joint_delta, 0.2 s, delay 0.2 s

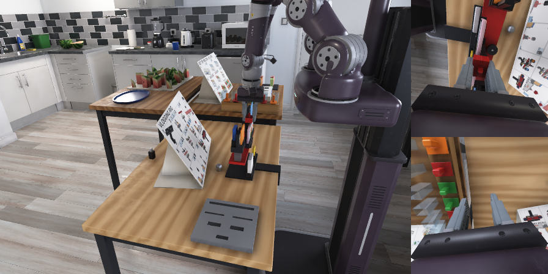R joints 41 25 29 102 1 24 -50, 333 -422 241, 1 1 -100, -14 99 1, 43. L joints -37 43 -6 134 1 7 -54, 310 -2 223, 2 -1 -100, 100 0 2, 27. Torso joints 805. Base. Camera 205 971 607, 26 -86 -43, -96 -27 -3

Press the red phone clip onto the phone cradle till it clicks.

R499501500499499501501500 L500515507493505484495473 B500500500
